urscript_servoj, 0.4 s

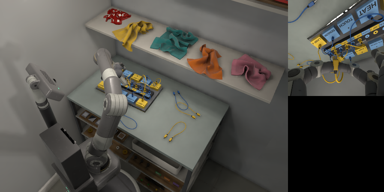R joints 37 22 98 103 -78 93 -26, 501 261 213, 46 -13 -88, 36 93 5, 6, tips 0 -16 157, 30 94 176, 0 13 159, -30 95 176. Torso joints 532. Base. Camera -233 -691 1381, 46 48 -74, 73 -69 0
servoj([0.6520, 0.3761, 1.7114, 1.7897, -1.3647, 1.6283, -0.4518])
rq_move(245)
set_thumb([0.000, -0.016, 0.157])
set_index([0.030, 0.094, 0.176])
set_middle([0.000, 0.013, 0.159])
set_ring([-0.030, 0.095, 0.176])
set_torso([0.532])
set_base([0.000, 0.000, 0.0000])

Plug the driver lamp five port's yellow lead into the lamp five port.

servoj([0.2843, 0.4026, 1.3602, 1.7093, -1.5624, 1.6709, -0.2992])
rq_move(255)
set_thumb([0.000, -0.004, 0.150])
set_index([0.030, 0.095, 0.176])
set_middle([0.000, -0.007, 0.147])
set_base([0.000, 0.000, -0.0002])
